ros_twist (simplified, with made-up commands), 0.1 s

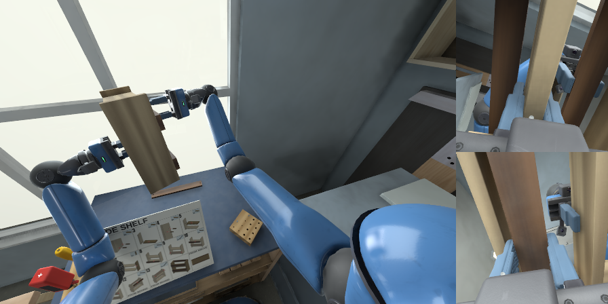R 628 74 1426, -35 94 -2, -16 -8 -98, 39. L 591 125 1339, 35 -94 2, 16 8 98, 22. Base. Head -18 40. Camera 113 -26 1641, 73 -24 -64, -31 -95 0

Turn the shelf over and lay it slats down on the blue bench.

right_twist: {linear: {x: 0.000, y: 0.000, z: 0.000}, angular: {x: 0.00, y: 0.00, z: 0.00}}
right_gripper: {position: 0.064}
left_twist: {linear: {x: 0.000, y: 0.000, z: 0.000}, angular: {x: 0.00, y: 0.00, z: 0.00}}
left_gripper: {position: 0.001}
cmd_vel: {linear: {x: 0.000, y: 0.000}, angular: {z: 0.00}}
head: {pan: 0.00, tilt: 0.00}
